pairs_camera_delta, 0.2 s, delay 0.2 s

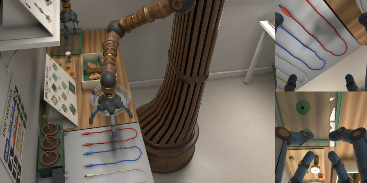R -511 -461 2197, -2 72 69, 79 43 -43, 53, tips 0 -36 178, 36 0 178, 0 36 179, -37 0 179. L -145 150 1573, -2 73 69, -21 -67 71, 195, tips 0 110 179, 110 0 179, 0 -110 179, -110 0 179. Base. Camera 2138, 2 -73 -69

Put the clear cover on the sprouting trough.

R: position x=-53 y=-27 z=+53 rotation rx=-0.5 ry=-0.2 rz=+0.3 grip=+1 thumb thumb_x=+0 thumb_y=+0 thumb_z=+0 index index_x=+0 index_y=+0 index_z=+0 middle middle_x=+0 middle_y=+0 middle_z=+0 ring ring_x=+0 ring_y=+0 ring_z=+0 | L: position x=+0 y=+0 z=+0 rotation rx=+0.1 ry=+0.0 rz=+0.0 | base forward=+0 left=+0 turn_left=+0.0
